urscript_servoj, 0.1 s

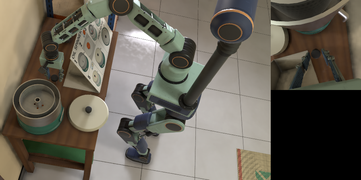R joints -4 53 24 84 -26 48 -65, 568 189 69, -1 0 -100, 98 20 -1, 50. Torso joints 336. Base. Camera 122 874 1375, 3 -52 -86, -93 -33 17
servoj([-0.0648, 0.9317, 0.4192, 1.4704, -0.4549, 0.8433, -1.1313])
rq_move(163)
set_torso([0.336])
set_base([0.000, 0.000, 0.0000])

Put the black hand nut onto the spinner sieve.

servoj([-0.0677, 0.9408, 0.4141, 1.4758, -0.4604, 0.8270, -1.1267])
